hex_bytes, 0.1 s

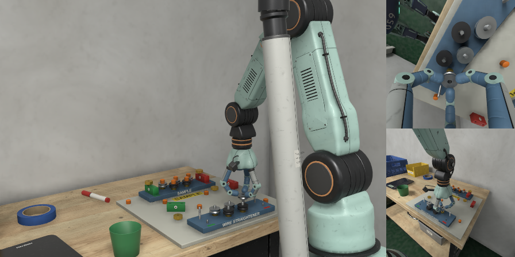R 139 444 1215, 1 100 0, -61 1 79, 25, tips 0 -22 132, 17 9 132, -18 10 132. Base. Camera 509, 0 19 98, 100 2 0

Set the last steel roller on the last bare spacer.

8007FF818800800800ED9800800800800800800800800800800800800
